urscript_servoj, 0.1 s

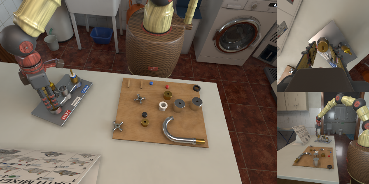R joints 38 31 26 68 -1 52 17, 584 -438 107, 2 -4 -100, -81 -58 1, 48. Torso joints 205. Camera 952 -96 686, -60 1 -80, -5 100 5
servoj([0.6627, 0.5480, 0.4487, 1.1932, -0.0242, 0.9001, 0.3021])
rq_move(163)
set_torso([0.205])

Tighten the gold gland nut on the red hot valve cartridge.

servoj([0.6628, 0.5482, 0.4485, 1.1931, -0.0241, 0.9005, 0.3042])
rq_move(202)
